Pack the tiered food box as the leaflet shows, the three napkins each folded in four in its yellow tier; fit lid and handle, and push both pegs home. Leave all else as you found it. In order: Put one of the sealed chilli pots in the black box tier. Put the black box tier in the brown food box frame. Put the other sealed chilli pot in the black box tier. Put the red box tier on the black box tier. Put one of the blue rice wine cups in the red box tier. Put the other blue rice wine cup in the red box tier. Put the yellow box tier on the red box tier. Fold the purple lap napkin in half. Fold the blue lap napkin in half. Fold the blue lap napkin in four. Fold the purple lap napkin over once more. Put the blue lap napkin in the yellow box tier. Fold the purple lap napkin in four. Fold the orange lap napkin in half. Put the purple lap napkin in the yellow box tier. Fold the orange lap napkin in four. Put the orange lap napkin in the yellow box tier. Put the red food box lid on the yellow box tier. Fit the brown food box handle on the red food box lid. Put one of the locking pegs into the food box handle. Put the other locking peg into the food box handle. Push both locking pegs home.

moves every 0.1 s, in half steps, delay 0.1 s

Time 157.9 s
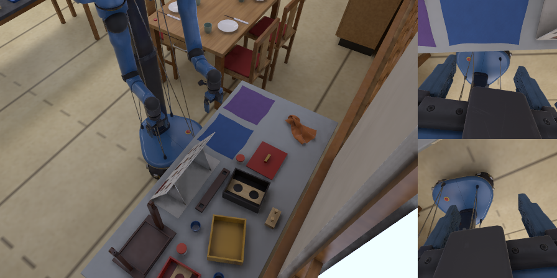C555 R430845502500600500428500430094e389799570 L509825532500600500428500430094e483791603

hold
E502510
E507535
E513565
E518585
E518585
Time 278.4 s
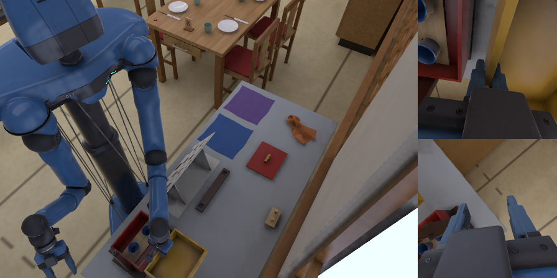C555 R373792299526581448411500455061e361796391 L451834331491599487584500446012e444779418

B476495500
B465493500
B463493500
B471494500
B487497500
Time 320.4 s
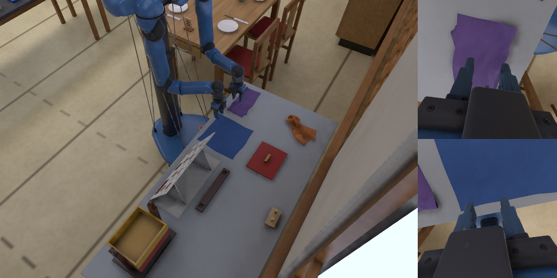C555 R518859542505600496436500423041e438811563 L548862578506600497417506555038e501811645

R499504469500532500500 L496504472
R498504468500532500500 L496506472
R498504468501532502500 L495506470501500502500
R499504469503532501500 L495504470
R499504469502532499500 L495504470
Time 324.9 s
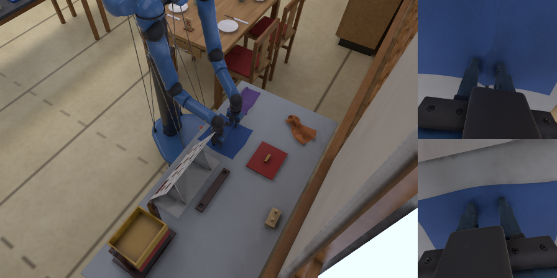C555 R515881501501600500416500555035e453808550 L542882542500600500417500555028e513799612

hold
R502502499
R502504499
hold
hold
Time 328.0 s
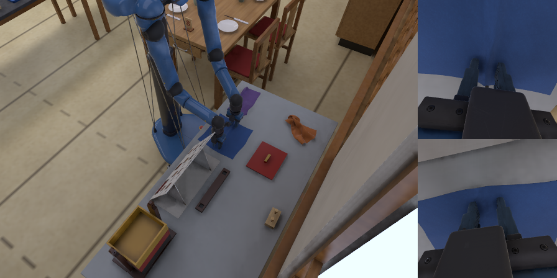C555 R515882501500600500416500555030e453808550 L542882542500600500417501555028e513799612

R500504500500500500500 L500508500
hold
L499506503
R500506500
hold
hold
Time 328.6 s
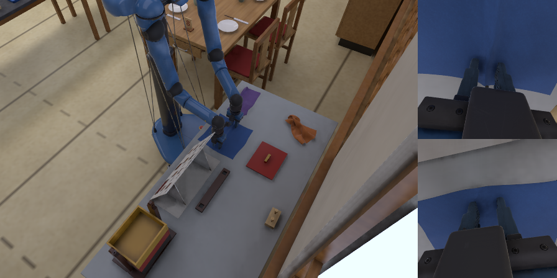C555 R515882501500600500416500555030e453808550 L542882542500600500417501555028e513799612

R500504500
L500508500
hold
R500506500 L499508503
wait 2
L499506503
R500504500
R500504500500500500494 L500506500500500500497
hold
R500506500
hold
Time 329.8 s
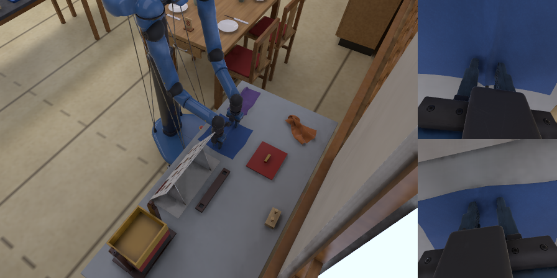C555 R515882501500600500416500555030e453808550 L542882542500600500417500555028e513799612

L501508502
R500504500
R500504500500500500496 L499506503500500500495
R500506500
L501508502
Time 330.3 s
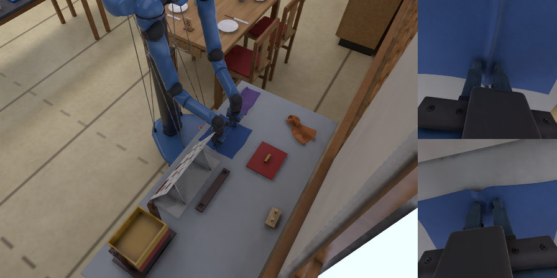C555 R515882501500600500416500555021e453808550 L542882542500600500417500555020e513799612

hold
R500504500500500500496 L500508500500500500496
hold
R500506500
hold
R501506502502500499496 L501508502500500500495
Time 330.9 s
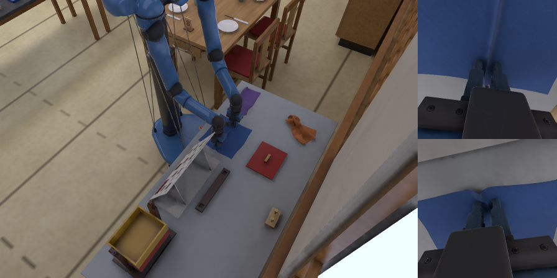C555 R515882501500600499416500555017e453808550 L542882542500600500417500555017e513799612

hold
hold
hold
R500504500501500502496 L499508503500500500497
hold
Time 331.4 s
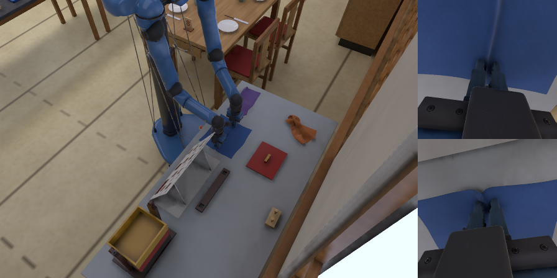C555 R515882501500600500416500555008e453808550 L542882542500600500417501555008e513799612

R502506499500500500500
hold
R500506500500500500497 L501508502501500502497
hold
R500506500500500500505 L501508502500500500505
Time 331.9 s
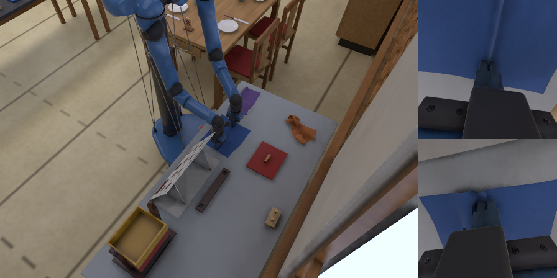C555 R515882501500600500416500555002e453808550 L542882542500600500417500555002e513799612

hold
R500506500500500500495 L499508503500500500495
hold
L499510503
hold
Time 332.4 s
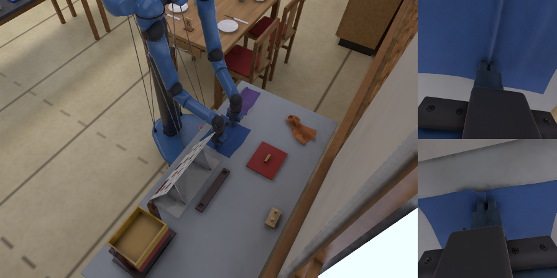C555 R515882501500600499416501555005e453808550 L542882542500600499417501555002e513799612

L499508503
hold
hold
hold
L499510503
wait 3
R498504501 L499506503
R498502501 L499504503
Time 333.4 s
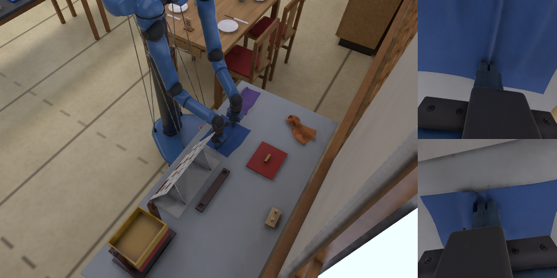C555 R515882501500600499416501555002e453808550 L542882542500600499417501555002e513799612

R500498500 L499500503
R500492500 L501496502
R502482499 L503484501
R506472498 L504472499
R509466499 L509466499
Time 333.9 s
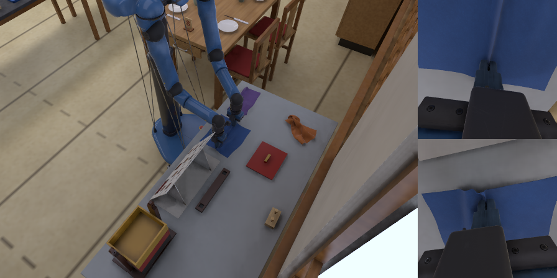C555 R515879501500600500416500555002e453808550 L543879542500600500417500555002e512800613

R511462498 L512464500
R509462496 L511462498
R511462495 L511462498
R511462495 L511462498
R512462497 L511462498
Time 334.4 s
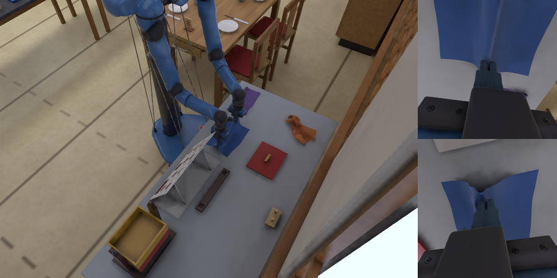C555 R519868500500600500416500555002e455808549 L546868541500600499417500555002e513800614

R512462497 L512462497
R511464495 L514464496
R514466493 L517466493
R520468490 L521468491
R525472486 L524472489
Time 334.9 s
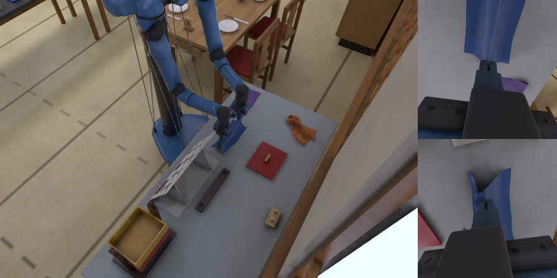C555 R523858499500600500416500555002e459806546 L550858539500600499417500555002e515798612

R526474485 L527474487
R526474485 L527476487
R526476485 L527476487
R523478485 L525478486
R520480487 L521480489
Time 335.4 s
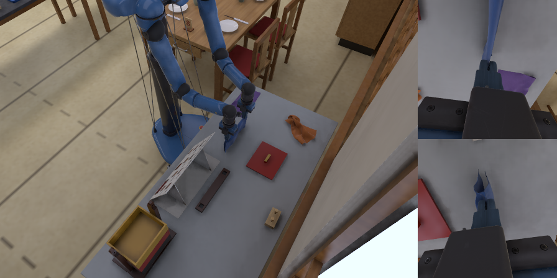C555 R530851494500600500416500555002e466803541 L557851535500600500417500555002e520794606

R517484489 L518484491
R512488492 L514488496
R507492496 L508492497
hold
R498500501500500500500
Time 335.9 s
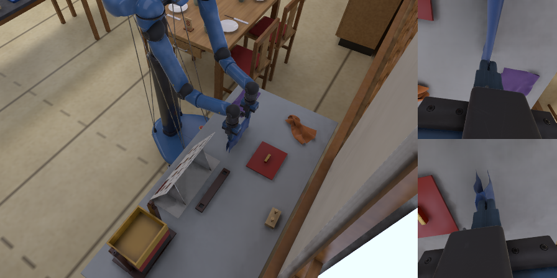C555 R533848493500600500416500555002e469801539 L560849533500600500417500555002e522792604

hold
hold
hold
hold
hold
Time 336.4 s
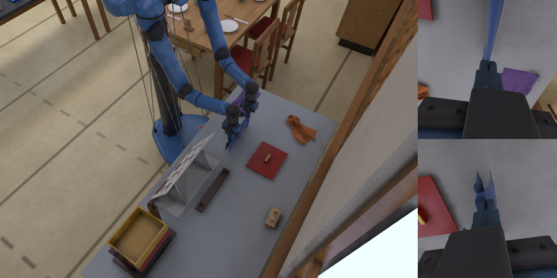C555 R533848493500600500416500555002e469801539 L560849533500600500417500555002e522792604

hold
hold
hold
hold
hold
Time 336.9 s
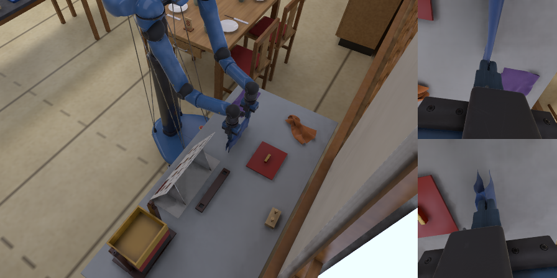C555 R533848493500600500416500555002e469801539 L560849533500600500417500555002e522792604

R497504499 L498504504
R494510502 L494512506
R491518504 L492518505
R489522505 L490520507
R487524506 L488522508
R487526509499502498500 L488526510501498497500
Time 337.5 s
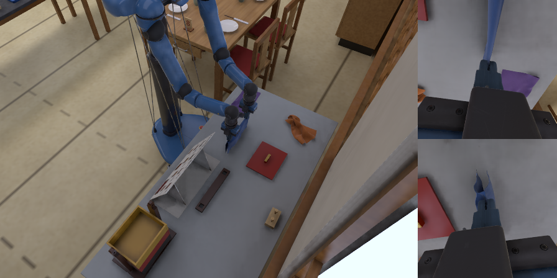C555 R531853494500600500416500555002e466802541 L558853535500600500417500555002e520793606

R483526511498502497500 L484526513499498496500
R482524509498500497500 L482524512497500495500
R480522510495500496500 L482522512497502495500
R480522510494500494500 L482522512497500492500
R482522512496500493500 L483522514497500492500
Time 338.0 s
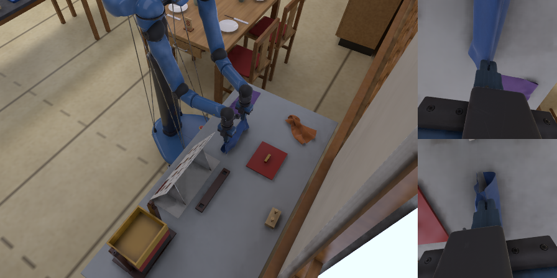C555 R527859496503600498417504555002e461805545 L554859537503600498417504555002e517797610

R482522512496500493500 L483522514496500493500
R480522510496500493500 L482522512496500493500
R480522510496500493500 L482522512496500493500
R480522510496500493500 L483522514496500493500
R480522510495500492500 L482520512495500492500
